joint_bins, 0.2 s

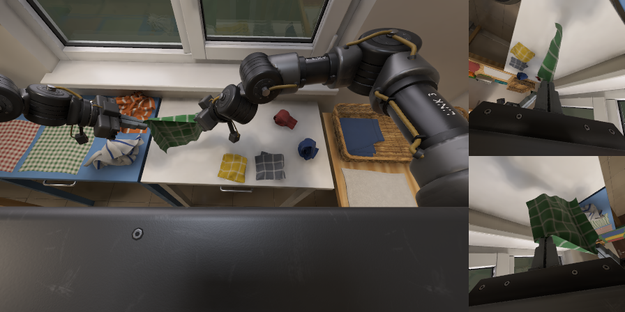R joints 80 8 -97 108 -46 -39 117, 495 110 1040, 41 56 -72, -81 59 0, 2. L joints 74 74 -91 121 -38 7 65, 453 285 1050, 25 -65 -71, 93 36 1, 2. Torso joints 862. Base. Head 0 64. Camera 112 0 1537, 43 0 -90, 0 -100 0

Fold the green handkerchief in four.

133 123 128 141 111 114 160 8 138 119 130 108 112 157 110 8 128 128 128 128 128 128
